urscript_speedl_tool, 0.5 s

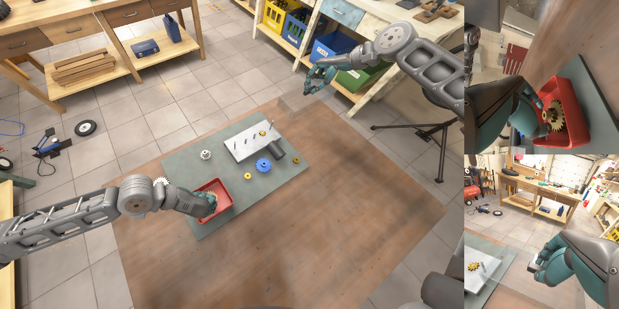R 290 413 474, -26 95 -17, -53 1 85, 10, tips 15 35 124, 23 60 125, 6 60 125, -10 43 56. L -80 542 103, 33 82 47, -82 0 57, 19, tips 15 -23 124, 15 -72 125, 7 -43 70, -10 -40 63. Base. Head -8 64. Camera 597, 0 90 44, 100 0 0

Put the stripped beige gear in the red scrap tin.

speedl(in_tool([0.000, 0.000, 0.000, 0.00, 0.00, 0.00]), a=5) # right
rq_move(255) # right
set_thumb([0.000, 0.000, 0.000]) # right
set_index([0.000, 0.000, 0.000]) # right
set_middle([0.000, 0.000, 0.000]) # right
set_ring([0.000, 0.000, 0.000]) # right
speedl(in_tool([-0.013, 0.001, -0.024, 0.00, 0.00, 0.00]), a=5) # left
rq_move(201) # left
set_thumb([0.000, 0.000, 0.000]) # left
set_index([0.000, 0.000, 0.000]) # left
set_middle([0.000, 0.000, 0.003]) # left
set_ring([0.000, 0.000, 0.002]) # left
set_base([0.000, 0.000, 0.000])
set_head([0.00, 0.00])
